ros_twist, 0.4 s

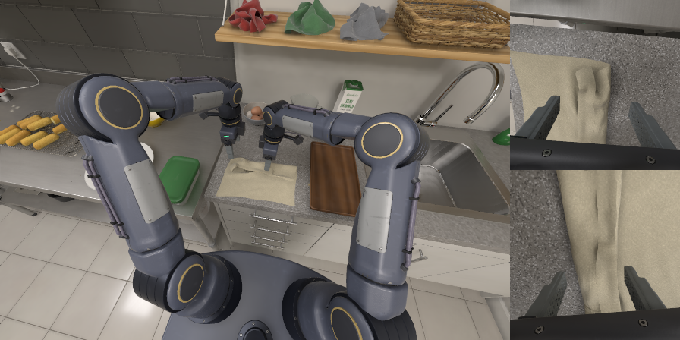R 516 55 61, 0 6 -100, -100 0 0, 68. L 509 190 119, 0 0 -100, 100 1 0, 82. Base. Head 11 54. Camera 46 16 636, 58 12 -81, 20 -98 0

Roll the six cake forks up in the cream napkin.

right_twist: {linear: {x: 0.002, y: 0.014, z: -0.053}, angular: {x: 0.01, y: 0.01, z: 0.01}}
right_gripper: {position: 0.068}
left_twist: {linear: {x: 0.000, y: 0.000, z: 0.000}, angular: {x: 0.00, y: 0.00, z: 0.00}}
left_gripper: {position: 0.082}
cmd_vel: {linear: {x: 0.000, y: 0.000}, angular: {z: 0.000}}
head: {pan: 0.00, tilt: 0.00}
